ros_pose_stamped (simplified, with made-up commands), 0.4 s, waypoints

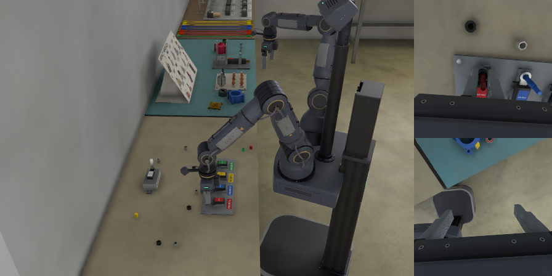R 377 -389 246, 0 0 -100, 0 -100 0, 110. L 326 465 33, 0 0 -100, 35 -94 0, 16. Base. Camera -231 1576 1177, 37 -74 -57, -90 -43 -3
right_pose: {position: {x: 0.3768, y: -0.3886, z: 0.2460}, orientation: {x: 1.000, y: -0.001, z: -0.001, w: 0.000}}
right_gripper: {position: 0.1100}
left_pose: {position: {x: 0.3264, y: 0.4646, z: 0.0332}, orientation: {x: 0.984, y: 0.178, z: 0.001, w: 0.002}}
left_gripper: {position: 0.0156}
base: {forward: 0.0000, left: 0.0000, turn_left: 0.000}

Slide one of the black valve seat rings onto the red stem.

right_pose: {position: {x: 0.3770, y: -0.3886, z: 0.2459}, orientation: {x: 1.000, y: -0.001, z: 0.000, w: 0.001}}
left_pose: {position: {x: 0.3265, y: 0.4645, z: 0.0319}, orientation: {x: 0.984, y: 0.177, z: 0.001, w: 0.002}}
left_gripper: {position: 0.0267}
